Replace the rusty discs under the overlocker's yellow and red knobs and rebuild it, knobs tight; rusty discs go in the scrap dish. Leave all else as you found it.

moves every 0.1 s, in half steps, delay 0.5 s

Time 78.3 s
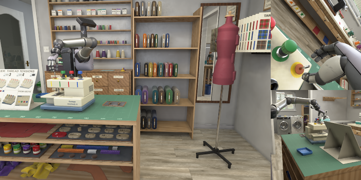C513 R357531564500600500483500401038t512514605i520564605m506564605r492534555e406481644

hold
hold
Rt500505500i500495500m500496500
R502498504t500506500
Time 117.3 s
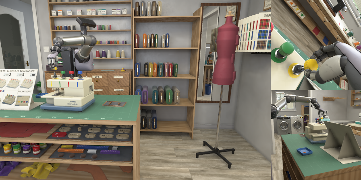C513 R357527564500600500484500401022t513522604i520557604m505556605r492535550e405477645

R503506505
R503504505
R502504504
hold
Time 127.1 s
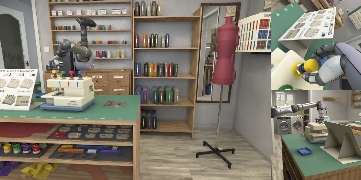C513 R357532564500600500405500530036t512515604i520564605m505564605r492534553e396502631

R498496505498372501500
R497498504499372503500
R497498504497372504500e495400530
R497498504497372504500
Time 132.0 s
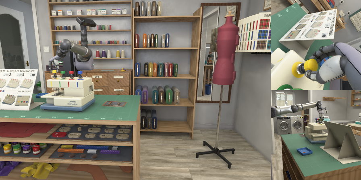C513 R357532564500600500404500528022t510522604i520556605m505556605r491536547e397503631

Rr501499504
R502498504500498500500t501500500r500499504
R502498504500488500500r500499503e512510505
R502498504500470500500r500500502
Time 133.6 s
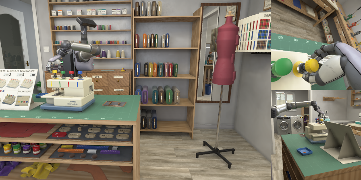C513 R357532564501600501427502432036t512515604i520564606m505564605r492534555e413494643

R499498503498370501500e391498455
R499498503498370501500
R499500503498370501500e396544448
R501500502499372498500t500504500i500495500m500496500e401568448
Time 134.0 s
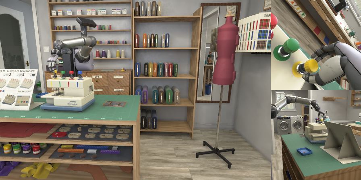C513 R357532564500600501493501400036t512515604i520564606m505564605r492534555e402477644

R500500504500388500500t500505500i500494500m500495500
R503500505500410500500i500494500m500495500
R503500505500444500500t500504500i500494500m500495500
Rm500496500
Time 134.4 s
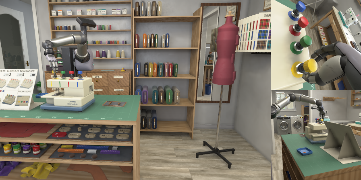C513 R357532564499600501564501423036t513515604i520564606m505564605r492534555e384474637

Rt500503500i500499499m500497500
Rt500505499i500495499m500497499
Rt502520493i498487496m500491496r500500498
Rt503526490i498484495m499488494
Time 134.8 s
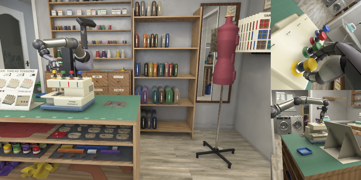C513 R356532563499600500598500479027t513519604i520559606m505559605r492534555e369484630

R500498504500512500500t503527489i498483494m499487494r500500498
R502496504500534500500t502520493i498486496m500490496r500500498e533480508
R502496504500564500500t502518494i498487496m500491497r500500498
R502498504500592500500t503518494r500500498
R502498504500612500500t503513496i498490497m500494498r500500498e595448539
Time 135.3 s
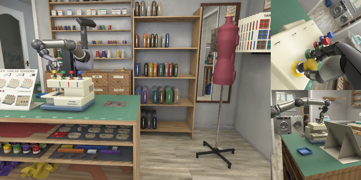C513 R357532563500600500600500491020t513523604i520556606m505555605r492534555e366487629

R502498504500620500500t503511497i498491498m500495498r500500498
R502498504500624500500r500500498
R502498504501626502500r500501498e606492544
R502498504501626502500i499492498m500496499r500501498
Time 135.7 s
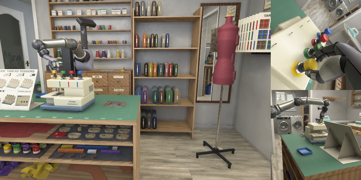C513 R356532563500600500597500475019t512524604i520556606m505555604r492534552e371484630

R502498504500626500500t502511498i499493498e606536535
R502498504500626500500r500501499
R502498504500626500500e588582517
R504500503498626501500t503509498m500496499
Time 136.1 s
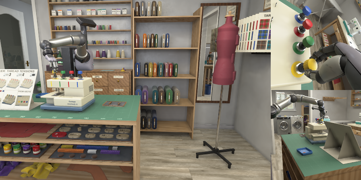C513 R356532564500600500560500420020t512522604i520555606m505554605r492534550e386475637

R503500501499626503500t503508498i499494498m500497499
R503500501501626502500t503507498e517602480
R501500502501626502500t504506498
R501500502501628502500t504508498
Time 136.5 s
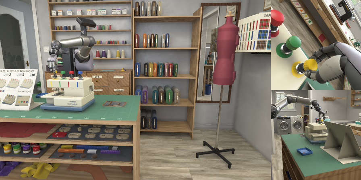C513 R356532564500600501490501400020t512523604i520555606m505555605r492535548e404479643

R501498502501628502500t504514496i499491497m499494497e433544445
R501498502501618502500t505520493i498488496m499491496
R501498502501600502500t505521493i498487496m499490496
R501498502501572502500t503511497i499494498m500495498
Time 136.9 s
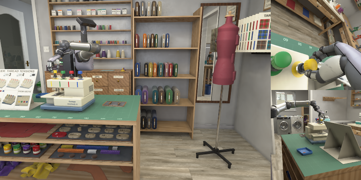C513 R357532564501600500427501432020t511523604i520556606m506555605r492536547e413495643

Rt500499500i501500500m501500500
R499500503502518499500t500498500i500502500m501502500
Rt501497500i500503500m500503500
Rt501496500i500504500m500504500
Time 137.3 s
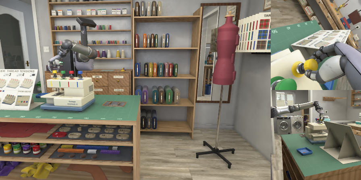C513 R357532564501600500400501498019t511523604i520555605m505555604r492536547e405504635

Rt501494500i500506500m500506500r500499502
Rr500499504
R502496504t501497501r500498505
Rm500502501r500499505
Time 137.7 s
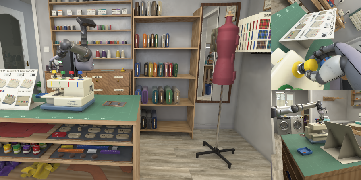C513 R357532564500600499404500529022t510521604i520557605m505556605r492536547e396503631

Rr500499504
R500498504500492500500
R500498504500480500500
R502498504500454500500r500500501
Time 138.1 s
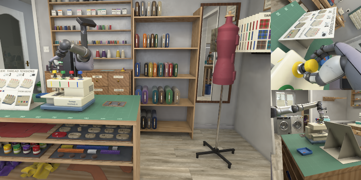C513 R356532564500600500405500530034t511516604i520562605m505562605r492535549e396503630

R501498502500420500500e573510541
R501498502500392500500
R500498504499378503500
R498498505499372503500e557454554
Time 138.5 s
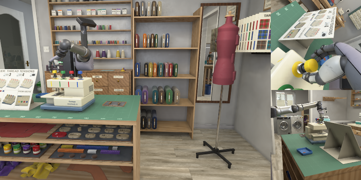C513 R357532564500600500404500529036t512515605i520563605m505564606r492534555e396503630

R498498505497370504500
R496496505497370504500
R497496504499372503500e465392516
R496496505499372503500
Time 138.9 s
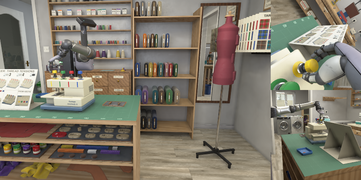C513 R357532563502600500400502490036t512515605i520563605m505564606r492534556e406503636

R496498502498370501500e414414486
R496498502498370501500
R498498501496370502500
R500498500496368502500e391484460
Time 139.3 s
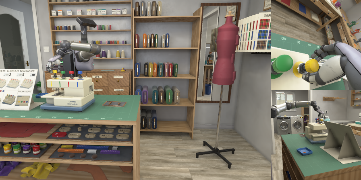C513 R357532564501600501434501425036t512515605i520563605m505564606r492534556e413492644

R499498503498368501500
R499500503500368500500
R499500503499370498500e393552450
R500500504499380498500t500506500i500495500m500494500
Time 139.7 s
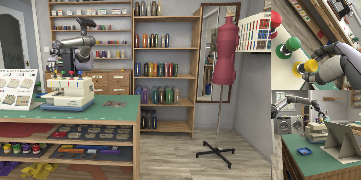C513 R357532564500600501502501400036t512515605i520563605m505564606r492534556e401476643

R500500504500400500500
R503500505500428500500t500506500i500495500m500494500
R503500505500460500500t500505500i500495500m500495500
Rt501509498i499495499m500495498r500500499
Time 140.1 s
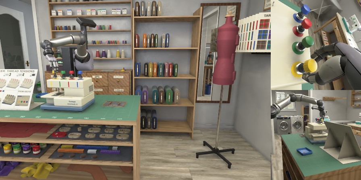C513 R357532564499600500571501430036t512515605i520563605m505564606r492534556e382475636

Rt502522492i498489496m500490495r500500498
R502498504t503527489i498487495m500488494r500500497
hold
Rt504529487i499485495m499486494r500500498
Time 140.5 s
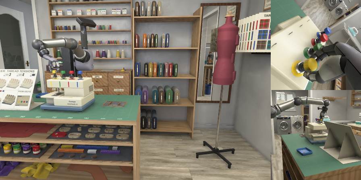C513 R356532563500600500599500484026t512520605i520559605m505558606r492534556e367485630

R503496505500504500500t504528487r500500498
R502496504500522500500t503526489i498486496m499487495r500500498
R502496504500546500500t503523490i498488496m500489495r500500498
R505496504498578501500t503520492i498489497m501491496r500500498
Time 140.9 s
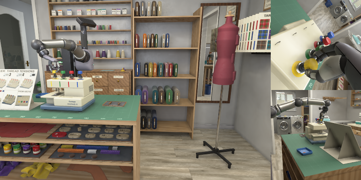C513 R356532564500600500600500491019t512524604i519557605m505556605r492534554e365487629

R505496504498604501500t503517494i498491498m501492497r500500498e588442535
R505496504501618502500t502515495m500493498r500501498
R505496504500624500500m500494498
R504496503500626500500t502514496i499492498e606482544
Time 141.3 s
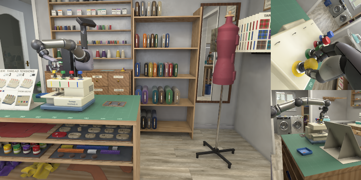C513 R356532563500600500599500487018t512525604i520557605m504555604r492534551e366486629

R504498503500626500500i499493498m500495498r500501499
R502498504500626500500
R502498504500626500500r500501499e603546530
R501498502500626500500t504518494i499492498m500493497
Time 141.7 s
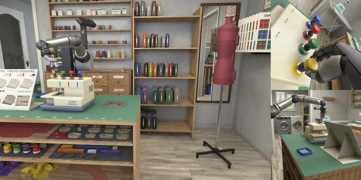C513 R356532564500600500579500439019t512524604i520557605m505555605r492534549e379476635

R503498501501626502500t505519493i499491497m500492496e584594510
R503498501499626503500t505520493i499490497m499491496
R502498499499626503500t505523492i498487497m499488496e537614485
R502496499498626501500t505525490i498486496m499487495
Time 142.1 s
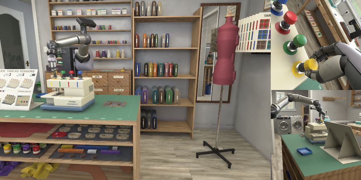C513 R356532564500600501518501402019t511524604i520556605m505555605r492535547e397474642

R500498500500628500500
R500498500501628502500t505522492i498488496m500490496e445558445
R500498500501626502500t506519494i498490497m501491497
R498498501501610502500t506516495i498491498m501493498
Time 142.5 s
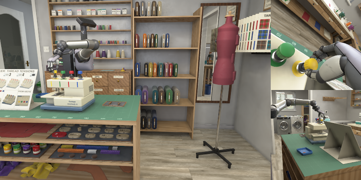C513 R357532564501600501448501415019t511525604i520556605m505556604r492536547e412487644

R499498503501588502500t504512497i499494499m500495499
R499498503501556502500t501504499i500498499m500498499
Rt499500500i500500499m499500500
Rt500498500i500502500m499502500
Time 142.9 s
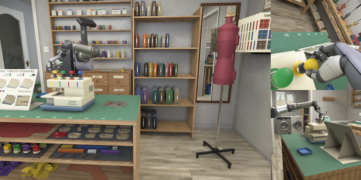C513 R357532564501600500404501471018t510524604i520556605m504555605r492536547e410502639

Rt501497500i500503500m500503500
Rt501496499i500504500m500504499
Rt502493500i500505500m501505500r500499504
Rt502495500m501504500
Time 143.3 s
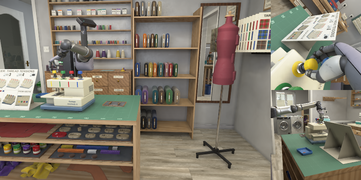C513 R357532564500600499403500525020t510523604i520556605m505556605r492536547e398503631

Rm501503500r500500505
Rr500499505
Rm500501500
R499498503500488500500r500499503
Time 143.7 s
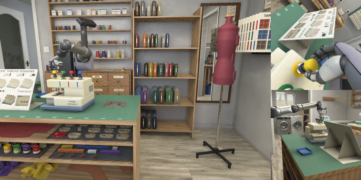C513 R357532564500600500404500529026t510520604i520560605m504559605r492536547e396503631

R499498503500470500500
R501498502500436500500e561510531
R504498503500404500500
R502498504500382500500e581486555
